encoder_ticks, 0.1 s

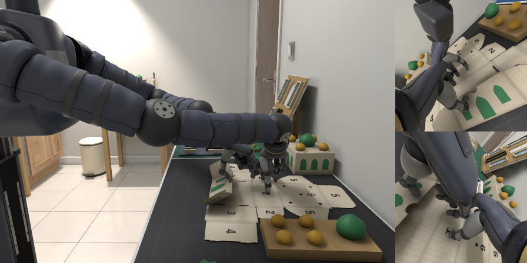R joints 63 -2 -52 30 77 -62 -63, 660 28 17, 3 0 -100, 20 98 0, 78, tips 18 1 125, 24 94 125, 6 93 125, -10 40 66, -22 39 59. L joints 56 24 -75 95 25 -69 60, 576 25 40, 6 -2 -100, -98 20 -6, 37, tips 15 -12 115, 15 -84 116, 6 -44 75, -10 -40 66, -21 -39 60. Torso joints 675. Base. Camera 414 -756 378, 5 97 -24, 100 -6 -2
2766,2025,1451,2392,2921,1341,1330,78,18,1,125,24,94,125,6,93,125,-10,40,66,-22,39,59,2683,2319,1194,3125,2338,1259,2735,37,15,-12,115,15,-84,116,6,-44,75,-10,-40,66,-21,-39,60,675,0,0,2048

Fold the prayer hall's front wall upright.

2771,2003,1465,2315,2938,1351,1264,82,8,-1,124,24,94,125,7,98,126,-10,40,65,-21,39,59,2671,2313,1188,3100,2325,1281,2736,38,17,-11,115,15,-84,116,6,-44,75,-10,-40,66,-21,-38,61,674,0,0,2048
